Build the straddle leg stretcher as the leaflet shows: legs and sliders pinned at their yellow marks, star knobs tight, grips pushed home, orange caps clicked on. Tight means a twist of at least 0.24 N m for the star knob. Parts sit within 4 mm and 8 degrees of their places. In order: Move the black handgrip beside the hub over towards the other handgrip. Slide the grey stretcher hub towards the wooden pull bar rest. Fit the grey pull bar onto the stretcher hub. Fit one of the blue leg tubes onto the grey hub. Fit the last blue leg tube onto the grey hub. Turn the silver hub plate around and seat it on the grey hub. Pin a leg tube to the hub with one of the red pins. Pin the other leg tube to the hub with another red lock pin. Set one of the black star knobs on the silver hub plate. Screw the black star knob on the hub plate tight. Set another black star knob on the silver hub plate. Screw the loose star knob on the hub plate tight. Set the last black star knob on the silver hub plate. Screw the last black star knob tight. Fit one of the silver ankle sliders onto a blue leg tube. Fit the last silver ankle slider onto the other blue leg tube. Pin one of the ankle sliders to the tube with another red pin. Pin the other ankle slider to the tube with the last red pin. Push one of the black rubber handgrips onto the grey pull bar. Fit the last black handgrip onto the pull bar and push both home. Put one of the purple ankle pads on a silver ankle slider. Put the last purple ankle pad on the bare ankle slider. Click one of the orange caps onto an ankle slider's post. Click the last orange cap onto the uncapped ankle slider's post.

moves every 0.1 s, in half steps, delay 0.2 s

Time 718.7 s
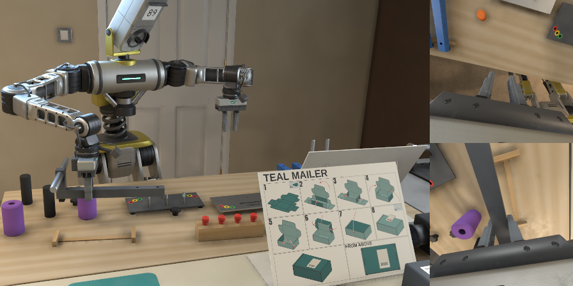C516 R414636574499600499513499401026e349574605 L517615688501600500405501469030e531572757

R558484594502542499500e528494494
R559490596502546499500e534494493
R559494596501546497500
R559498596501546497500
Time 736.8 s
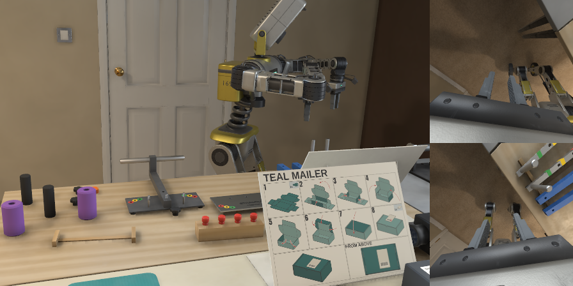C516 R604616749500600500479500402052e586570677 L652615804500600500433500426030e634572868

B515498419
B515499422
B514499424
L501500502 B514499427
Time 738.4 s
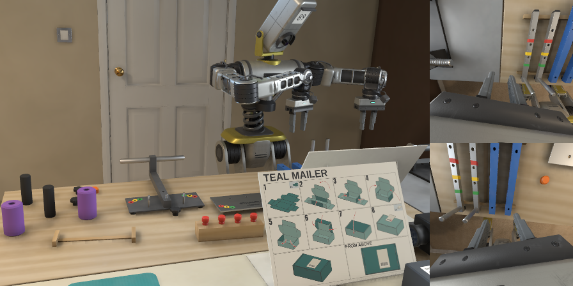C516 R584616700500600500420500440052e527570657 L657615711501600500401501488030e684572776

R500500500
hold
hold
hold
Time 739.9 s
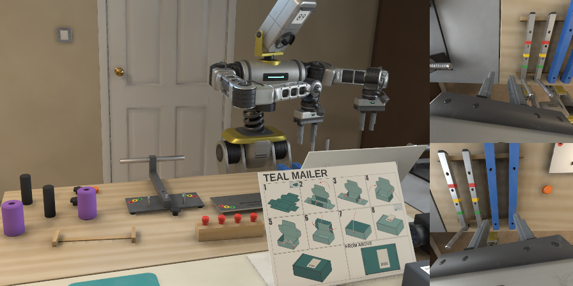C516 R595628684499600500412499453052e529577658 L656615710501600500401501489030e684572775

R539538445497514499500
R524524467497510499500
R513512485
R505504496
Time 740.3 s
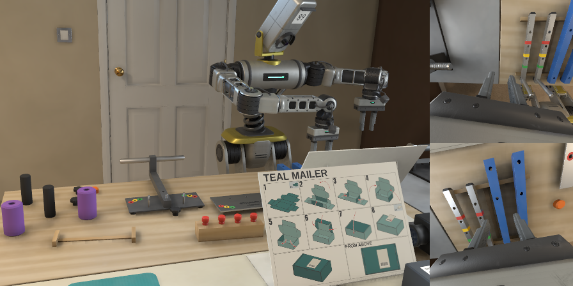C516 R604638671499600500406499465052e534581661 L656615710501600500401501489030e684572775

hold
hold
R500506500
R502516499502500499500
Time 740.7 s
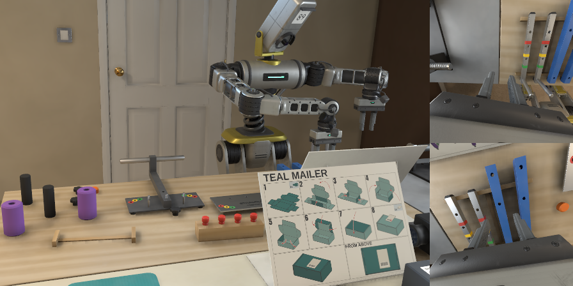C516 R605639669500600499406500466052e534581661 L656615710501600500401501489030e684572775

R503534501e503510503
R501548502
R501556502
R501560502
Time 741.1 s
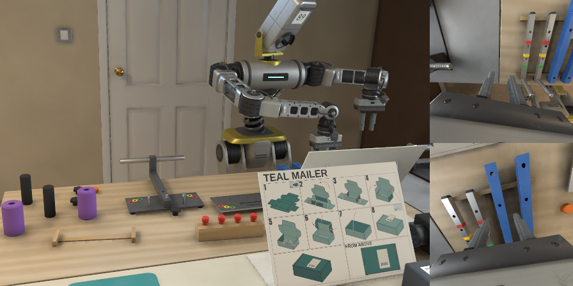C516 R606645669500600500406500466052e534584661 L656615710501600500401501489030e684572775

R500558500
R500554500
R500538500
R500524500
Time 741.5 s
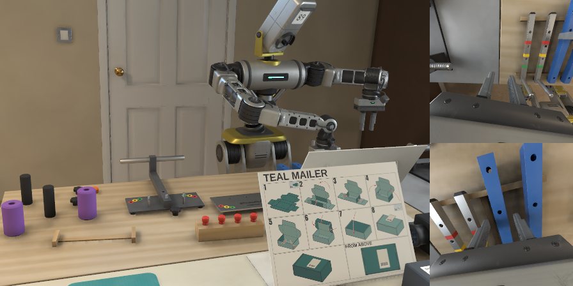C516 R606658670500600500406500466052e535590664 L656615710501600500401501489030e684572775

hold
hold
hold
R500500500500500500460
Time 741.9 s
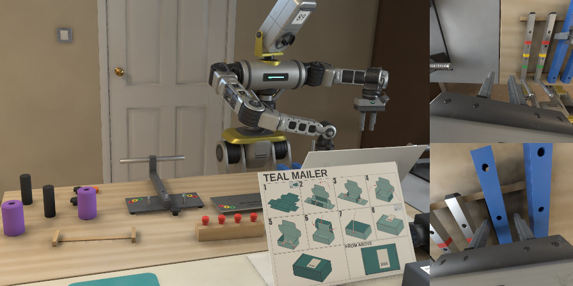C516 R606661670500600500406500466052e535592664 L656615710501600500401501489030e684572775

R500500500500500500460
R500500500500500500460
R500500500500500500475
hold
hold
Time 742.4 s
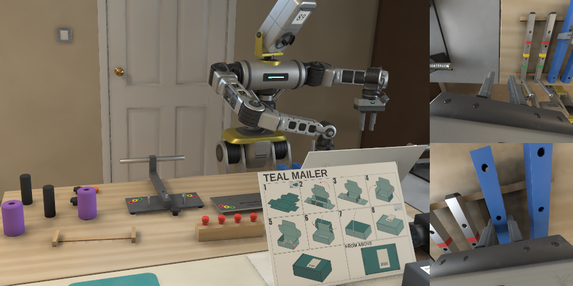C516 R606661670500600500406500466026e535592664 L656615710501600500401501489030e684572775

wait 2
R500490500
R500478500
R500456500
R493438499e492466486
R465430492502494499500e462460475
R433436482503490501500e433464469
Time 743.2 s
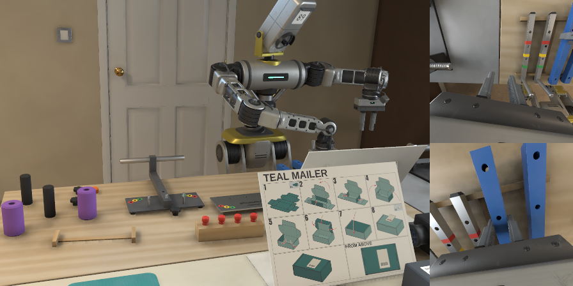C516 R606655670500600500406500466026e534588662 L656615710501600500401500489030e684572775

R410450477501488502500e414472471
R403460476501488502500e404478478
R399468476501488502500e399478485
R396476475503488501500e394482494
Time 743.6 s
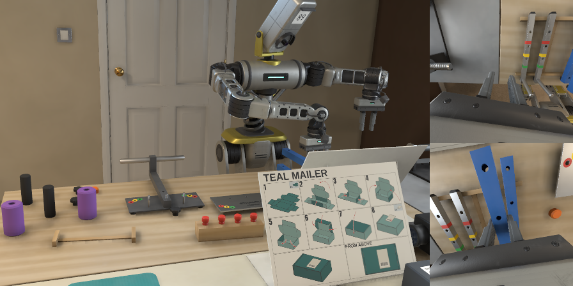C516 R593643666500600500408500461026e522582657 L656615710500600500401500489030e684572775

R396480475501488502500e395482502
R396480475501488502500e397482510
R394482476501490502500e396486519
R396484475503490501500e398486527
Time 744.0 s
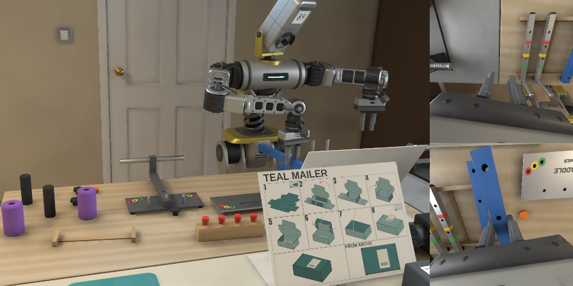C516 R569637660500600500413500451026e494577656 L656615710500600500401500489030e684572775

R395488473501488502500e399484535
R395488473501488502500e403484542
R394490476501488502500e406486549
R394490476501490502500e413486555
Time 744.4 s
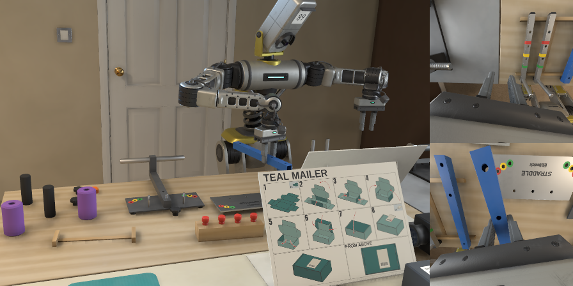C516 R546634654500600500417500444026e472574663 L656615710500600500401500489030e684572775

R396492475501490502500e422490560
R396492475501488502500e431488560 Le500496500
R396496475501488502500
R396494475500490500500
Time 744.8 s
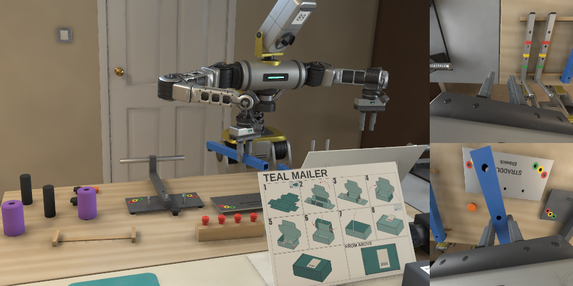C516 R523632648500600500423500437026e454571676 L656615710500600500401500489030e684571775

R395494473500490500500
R395498473501488502500
R396500475501488502500
R396502475501492502500
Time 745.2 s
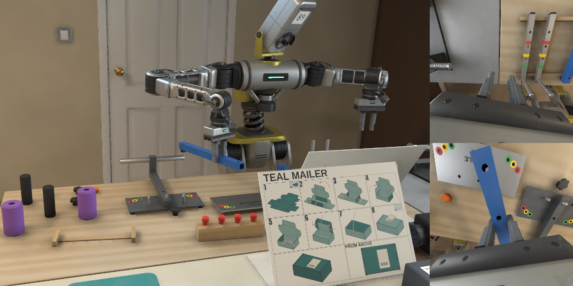C516 R501631642501600500429500430026e444570689 L656615710501600500401501489030e684572775

R396504475501496502500
R396504475
R396508475
R396512475
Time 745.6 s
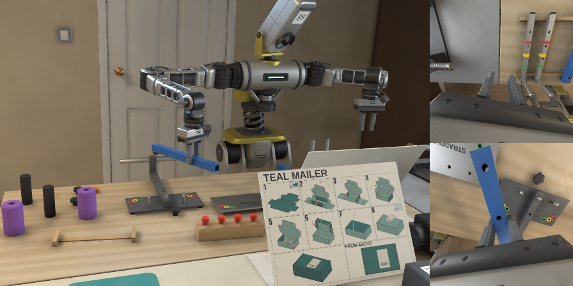C516 R481632637501600500433500426026e440569696 L656615710501600500401500489030e684572775

R396520475
R403528476
R428544482
R453556488
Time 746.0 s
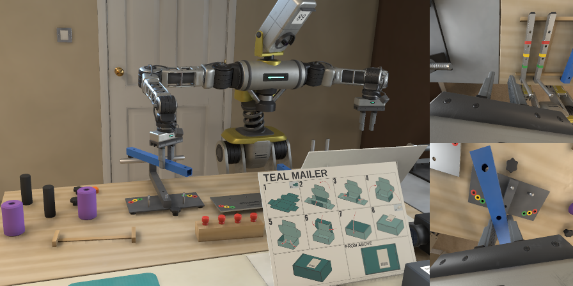C516 R456636631501600500433501426026e438568700 L656615710501600500401501489030e684572775

R478548495
R495530498
R503512501
hold
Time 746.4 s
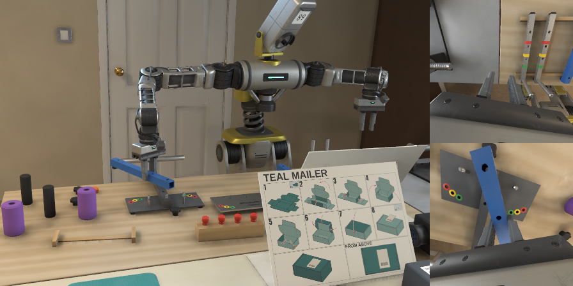C516 R447646629500600500432500426026e439570697 L656615710501600500401501489030e684572775

hold
hold
hold
R491498500
R479496498
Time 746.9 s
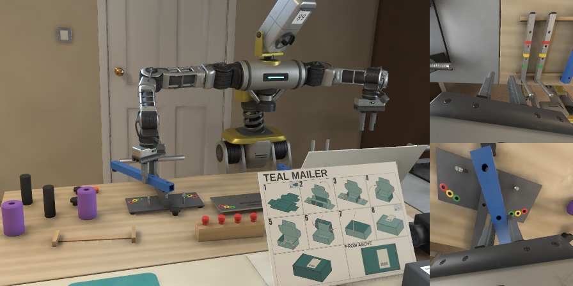C516 R447647629500600500432500426026e439570697 L656615710501600500401501489030e684572775

R461496496
R447498495
R441504496
R446510496
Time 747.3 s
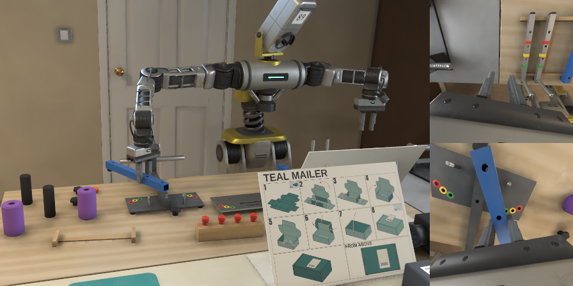C516 R439647628500600500432500426026e440570697 L656615710501600500401501489030e684572775

R466516498
R487518500
R497514499
R497510499
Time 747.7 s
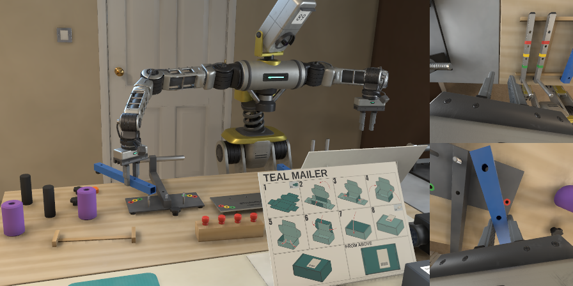C516 R432650627500600500433500426026e441571695 L656615710501600500401501489030e684572775

R501508502501500502500
R504508505
R503508501
R497510499
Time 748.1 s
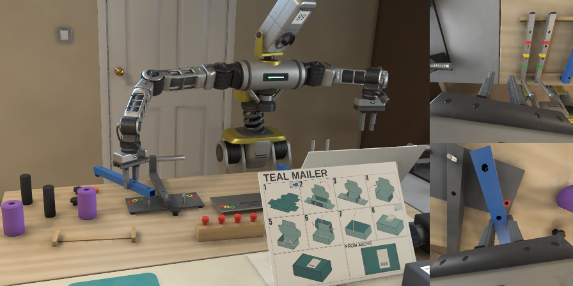C516 R432653627500600500432500426026e441572694 L656615710501600500401501489030e684572775

R500510500
R503508503
R500506500
R498508495
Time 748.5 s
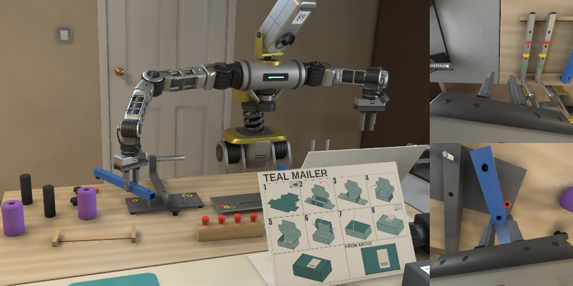C516 R432655627500600500432500427026e441572693 L656615710501600500401501489030e684572775

R502506499
R505502506
R499500503
R495502498
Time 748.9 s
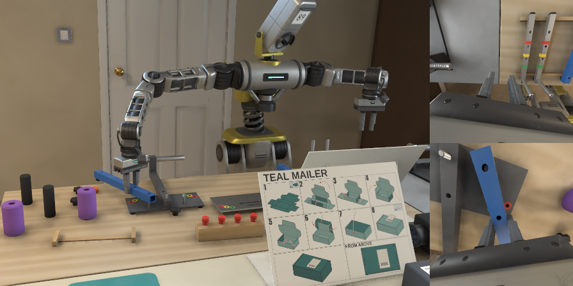C516 R432657627500600500432500426026e442573693 L656615710501600500401501489030e684572775

R498502501
R503502507
R499502503
R495502498
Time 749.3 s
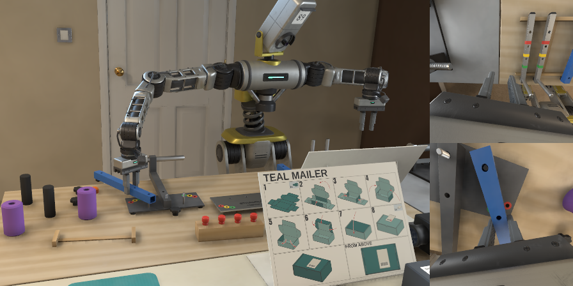C516 R432657627500600500432500426026e442573693 L656615710501600500401501489030e684572775

R497506497
R501510502
hold
hold
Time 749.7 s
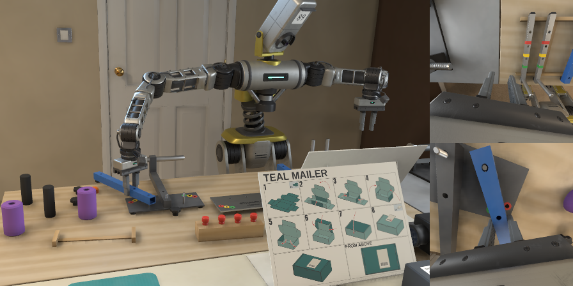C516 R431659627500600500433500426026e442574692 L656615710501600500401501489030e684572775

R500498500
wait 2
R500500500501500502500
R500504500503500503500
R499510498
R497514499
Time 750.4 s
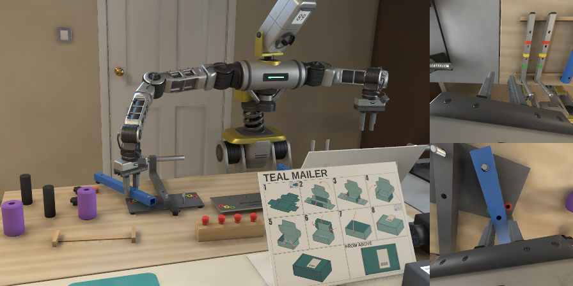C516 R432660627499600500432500426026e443574691 L656615710501600500401501489030e684572775

R501510502
R504504505
R502502499
R500500496
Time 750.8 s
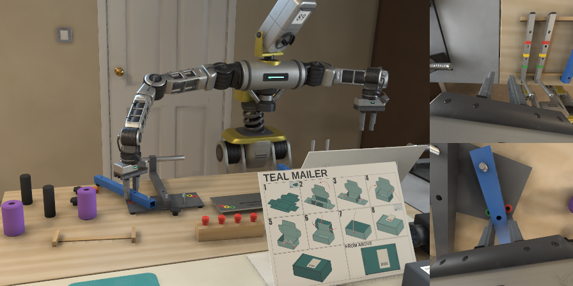C516 R432662627499600501432500426026e443575691 L656615710501600500401501489030e684572775

R502500499
R505500502
R503500503500500500500
R500502500499498498500
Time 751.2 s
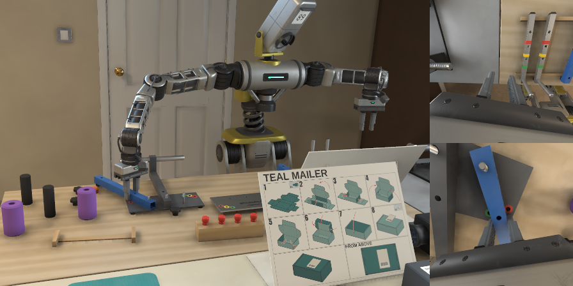C516 R432662627499600501432500426026e443575690 L656615710501600500401501489030e684572775

hold
R498500501
hold
hold
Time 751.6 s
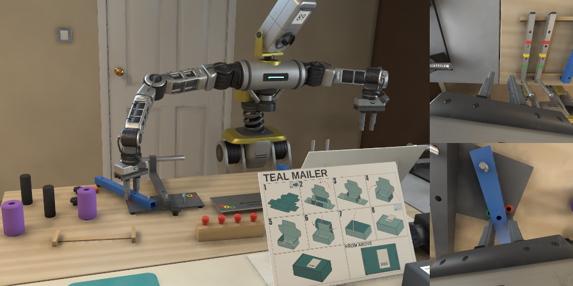C516 R432663627500600500432500426026e443575690 L656615710501600500401501489030e684572775

R500502500500498500518
hold
hold
hold
R500494500
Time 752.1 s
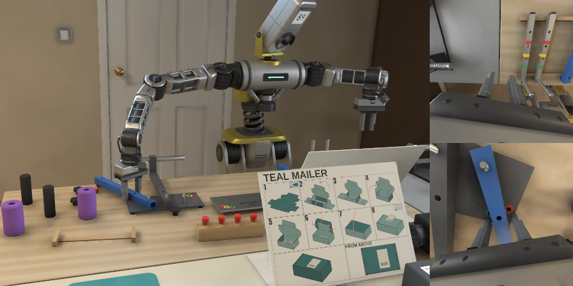C516 R432663627500600500433500426044e443575690 L656615710501600500401501489030e684572775

R500486500
R500472500
R500456500
R500444500
R500440500
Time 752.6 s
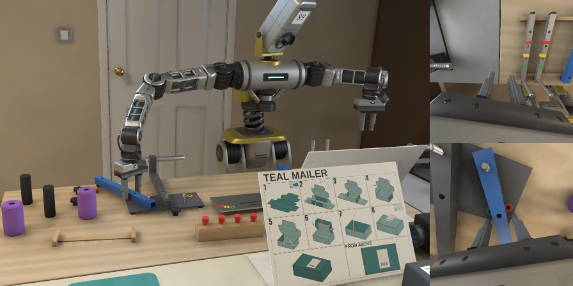C516 R432660627500600500433500426044e442574692 L656615710501600500401501489030e684572775

R500448500
R500464500
R500482500
R500494500
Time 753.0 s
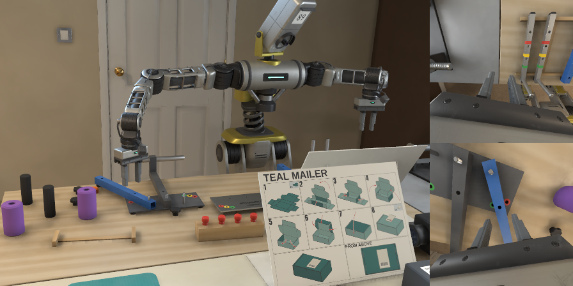C516 R432648627500600500433500426044e440571695 L656615710501600500401501489030e684572775

hold
hold
R517500503500502500500
R541498508500504500500
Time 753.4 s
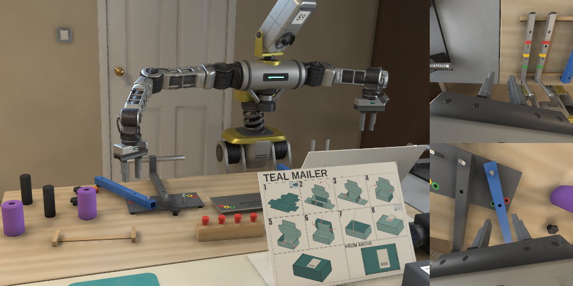C516 R432645627500600500433500426044e440570696 L656615710501600500401501489030e684572775

R574496517500508500500
R601496524500510500500
R620496527500510500500
R624496527500510500500
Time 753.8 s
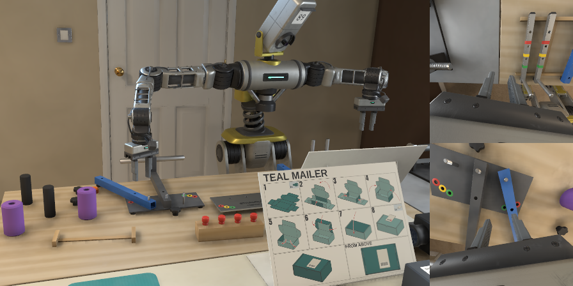C516 R443645630500600500430500429044e439569698 L656615710501600500401501489030e684572775

R627496528500512500500
R627494528499512498503
R627494528501512497500
R627496528502512499500
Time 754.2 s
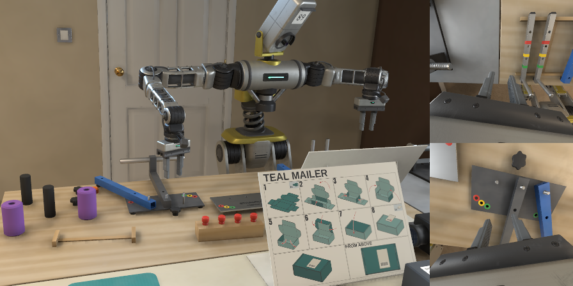C516 R474643637499600499424499435047e439569698 L656615710501600500401501489030e684572775

R627496528500510500500
R625494529500510500500e535516442
R625494529501512497500e547514435
R626494526501512497504
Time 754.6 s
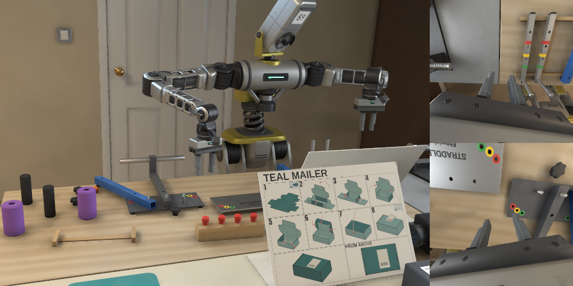C516 R501642644499600500419499442047e445574687 L656615710501600500401501489030e684572775

R627496528502512499500
R627496528500512500505
R627496528500512500500
R625494529499512498500
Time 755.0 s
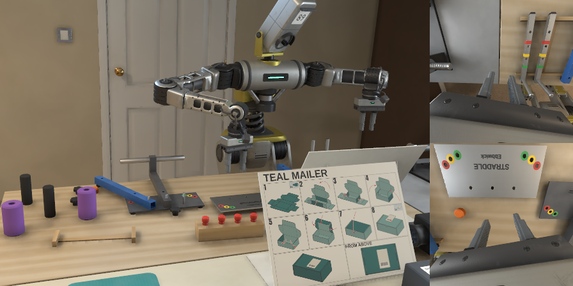C516 R528641650499600500414499449052e460578671 L656615710501600500401501489030e684572775

R624494527499512498500e605512446
R626494526500510500500
R627494528500510500500
R625496529499512498500
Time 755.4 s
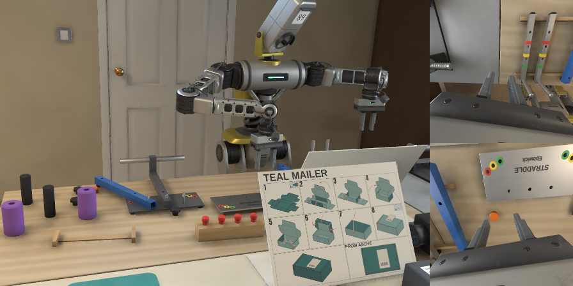C516 R552640655499600500410499456052e477582662 L656615710501600500401501489030e684572775

R623494528499512498500
R613494525501510497500
R585496518499506498500e582498502
R554498513499504498500e552494503
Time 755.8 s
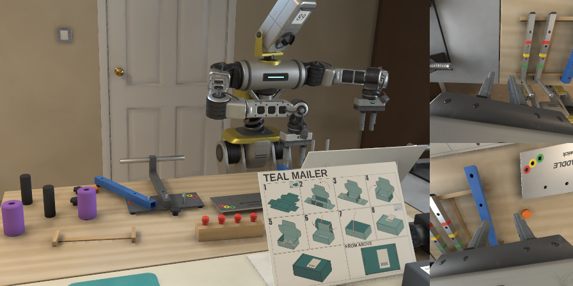C516 R582639662499600500407499464052e510585657 L656615710501600500401501489030e684572775

R525498506
hold
hold
R502508499500500500500
